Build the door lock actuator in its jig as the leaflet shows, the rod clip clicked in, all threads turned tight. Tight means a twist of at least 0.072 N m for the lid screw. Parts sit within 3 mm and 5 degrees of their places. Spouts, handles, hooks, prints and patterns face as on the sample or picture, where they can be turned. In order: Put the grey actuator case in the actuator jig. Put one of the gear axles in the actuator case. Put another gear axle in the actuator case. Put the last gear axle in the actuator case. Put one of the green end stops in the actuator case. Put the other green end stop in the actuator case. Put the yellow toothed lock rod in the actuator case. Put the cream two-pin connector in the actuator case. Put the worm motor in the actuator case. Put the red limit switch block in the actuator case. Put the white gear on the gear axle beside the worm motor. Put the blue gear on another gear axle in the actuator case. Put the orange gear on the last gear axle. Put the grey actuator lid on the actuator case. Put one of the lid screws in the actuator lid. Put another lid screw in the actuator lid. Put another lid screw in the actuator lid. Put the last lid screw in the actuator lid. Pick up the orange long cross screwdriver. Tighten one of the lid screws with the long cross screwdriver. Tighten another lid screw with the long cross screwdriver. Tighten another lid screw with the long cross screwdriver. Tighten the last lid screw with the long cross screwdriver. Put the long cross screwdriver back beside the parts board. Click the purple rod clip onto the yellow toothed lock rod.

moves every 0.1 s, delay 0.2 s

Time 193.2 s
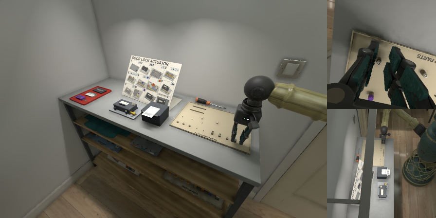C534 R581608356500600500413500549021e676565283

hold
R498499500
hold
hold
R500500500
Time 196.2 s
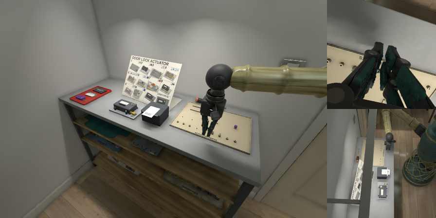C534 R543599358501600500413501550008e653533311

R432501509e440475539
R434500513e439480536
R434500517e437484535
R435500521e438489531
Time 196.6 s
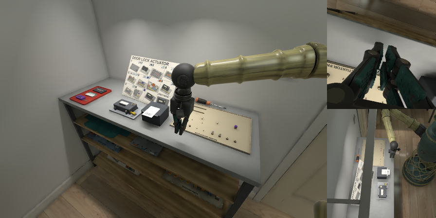C534 R514599361501600499413501550008e628519329

R436500525e437493529
R438501529e439498526
R440501533e441502523
R443500536e443506521
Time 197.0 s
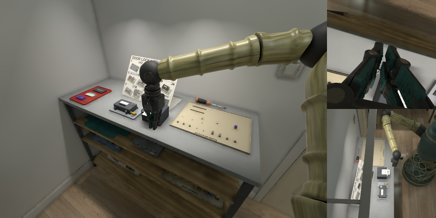C534 R486599369501600499413501550008e600514343

R445500540e444508519
R447500544e444511517
R449501547e444515515
R451501548e444517513
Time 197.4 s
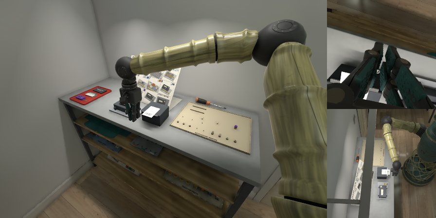C534 R464599382500600499413501550008e574516353

R452500548e443519510
R452500548e440521507
R455504545e441524505
R461509540e446526504
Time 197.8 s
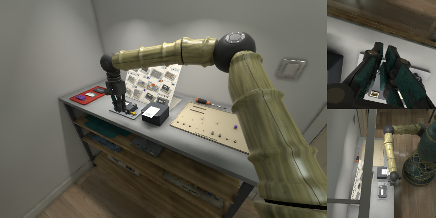C534 R440599404500600498413501550008e549523359

R473514529e461523503
R486517517
R496515508
R500508504
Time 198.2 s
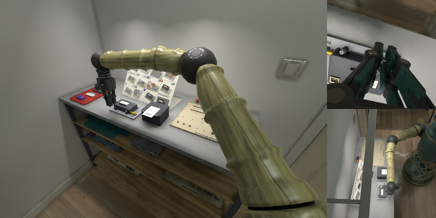C534 R423602420500600498413501550008e527534360

R501503501
hold
hold
hold
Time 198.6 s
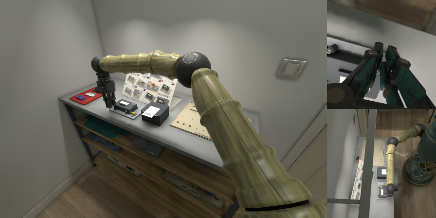C534 R422607422499600500413500550008e525536361

R500500500
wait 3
R500503500500501500500
R499506500
R499508499500501500500
R500507499
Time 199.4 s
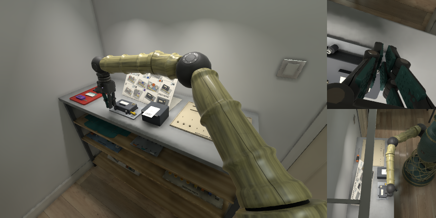C534 R422607422500600500413500550008e525536361

R500505500
R500504500
hold
R500501500
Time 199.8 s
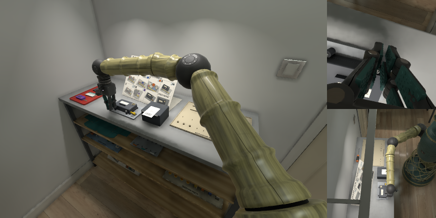C534 R422610422500600500414500551008e525537361

hold
hold
R500501500
R500502500500500500510
R500502499500500500506
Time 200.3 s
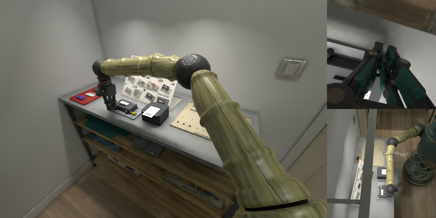C534 R422611422500600500414500551008e525538361

hold
hold
R500500500
R500496500
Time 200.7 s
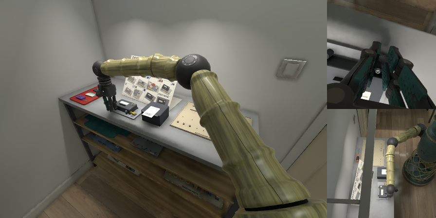C534 R422612422500600500414500551015e525538361

R500490500
R499482500e500495498
R501475499e501491497
R509465497500501500500e510482495
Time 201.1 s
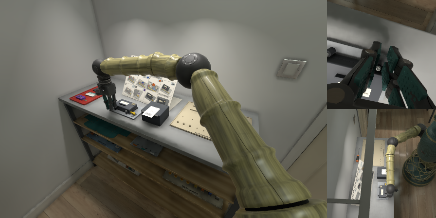C534 R422610422500600500414500551014e525537361

R520458493500504500500e522474494
R539468488500513500500e542471495
R555485483500523500500e560471495
R563496481500530500500e566473493
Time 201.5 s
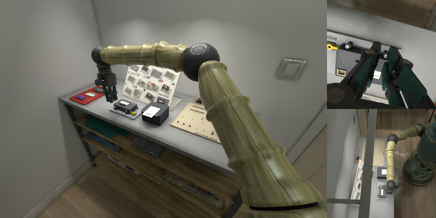C534 R428594420499600500417499555014e529530359

R564499480499535500500e564474488
R564500479499539500500e560474484
R564501480499542500507e557474480
R563500480499544500500e553475477
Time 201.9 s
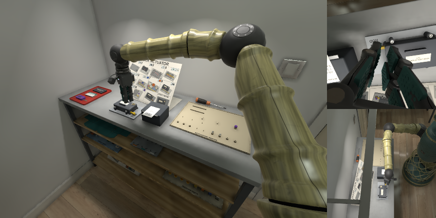C534 R454592412499600501450499587014e556517356

R560500480499545500500e549477474
R558500481499545500500e545478472
R558500482499545500500e542478470
R558501482499546499500e539479469
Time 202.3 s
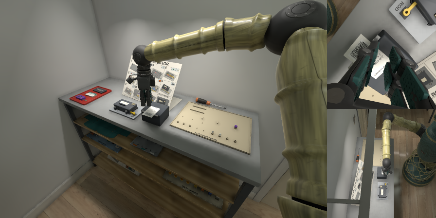C534 R480592403499600501513499599021e580506345

R557501482499546499500e537480467
R557500482500545500500e536481465
R559500482500545500500e536483463
R560500481499545499500e534485461
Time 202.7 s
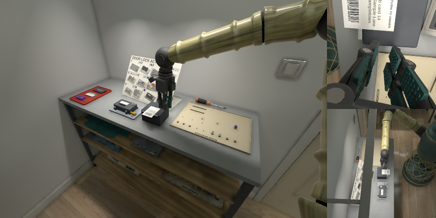C534 R505592395499600500572500569021e597497332

R561500481499545499500e533486459
R563500480499543499500e534487457
R565500479500541499500e534489455
R565500480500537499500e533493454
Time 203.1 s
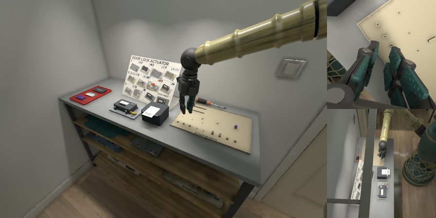C534 R531592387499600500599501510021e613491314

R563501481500533499500e532497456
R560508481499525499500e531503461
R555517482499517499500e529508469
R537528489499509499500e519510487
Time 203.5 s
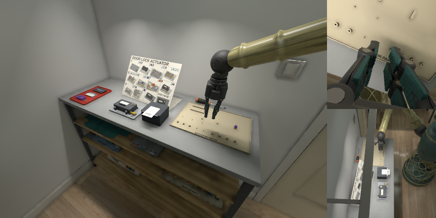C534 R558593379499600501591501459021e628489295

R518535495e508509503
R505530499e500505510
R501518500e498502508
R501507499
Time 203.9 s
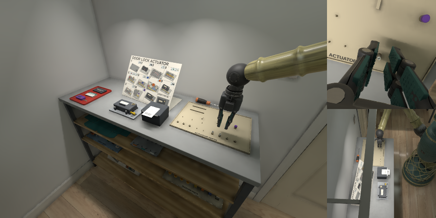C534 R571605374499600500586501449021e638493288

hold
hold
hold
hold
hold
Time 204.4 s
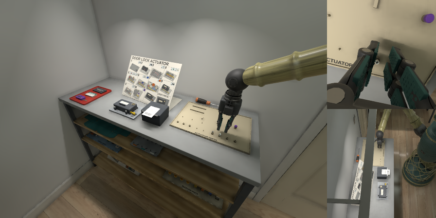C534 R572608374500600500586500449021e637494290

R499499501
hold
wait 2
R499508500
R498516500
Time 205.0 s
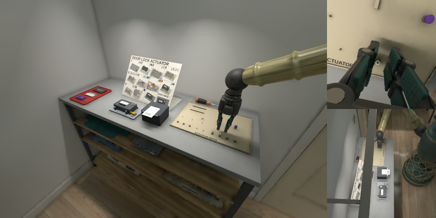C534 R572608374500600500586500449021e637494290

R499517500
R500513500e501504506
Re502504504
R499502500501500500479
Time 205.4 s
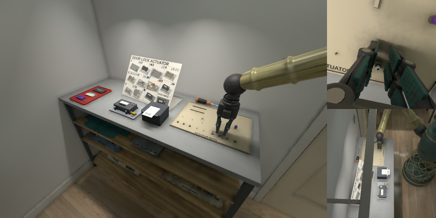C534 R571613374500600499586500449021e636494293

R499500500
R499500499500500500500
hold
R500499500
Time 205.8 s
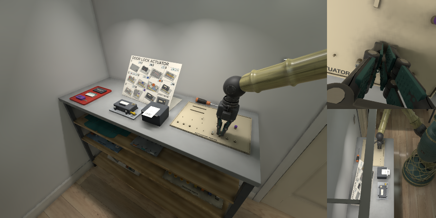C534 R571615375500600500586500449008e636495294

R500495500
R499491500
R499485499
R499477500e502496489
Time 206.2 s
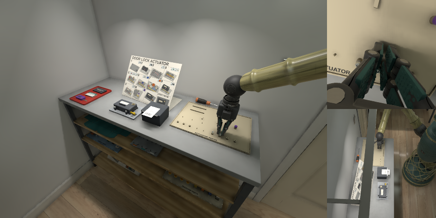C534 R571614375500600500586500449008e636495294

R497463502e501493485
R492453504e496489487
R476455513e482484502
R459466523e467482521
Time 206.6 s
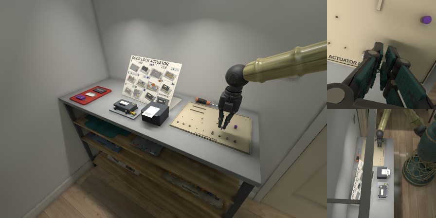C534 R570601375500600500586501449008e636493289

R447483530e457485535
R442495533e452489541
R442500533e451494542
R442501533e452497540
